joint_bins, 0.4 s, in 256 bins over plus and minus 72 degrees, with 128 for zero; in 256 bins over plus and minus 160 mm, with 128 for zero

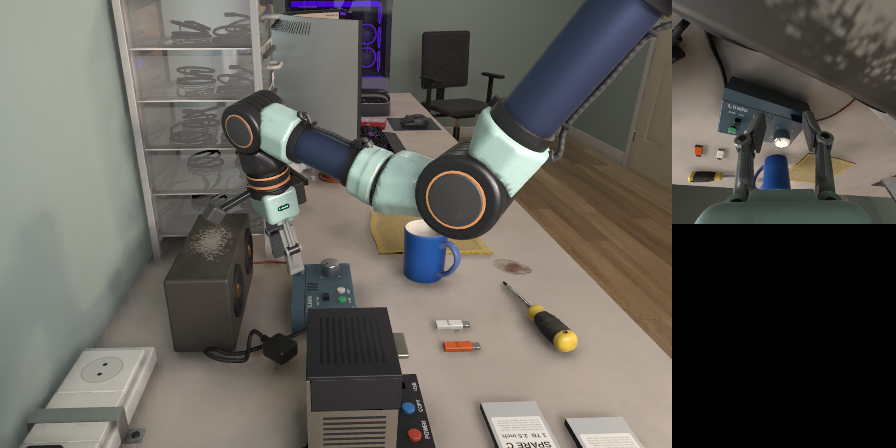R joints -51 24 81 -12 -107 -63, 329 340 93, 13 -15 -98, 93 37 6, 47. Torso joints 287. Base. Camera -413 362 477, 91 -13 -40, -14 -99 0

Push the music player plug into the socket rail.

122 112 151 139 133 61 125 128 128 128 128
